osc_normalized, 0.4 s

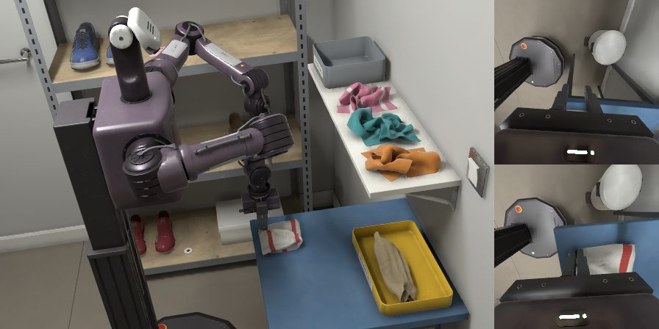R 344 61 15, 1 0 -100, 100 1 1, 3. L 382 259 110, 1 -17 -99, 100 1 0, 31. Base. Camera 240 -1318 1207, 4 82 -57, 99 -12 -9

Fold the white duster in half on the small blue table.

[-0.041, 0.000, -0.001, -0.001, -0.004, -0.005, 0.93, 0.000, 0.000, 0.000, 0.000, 0.000, 0.000, 0.45, 0.000, 0.000, 0.000]
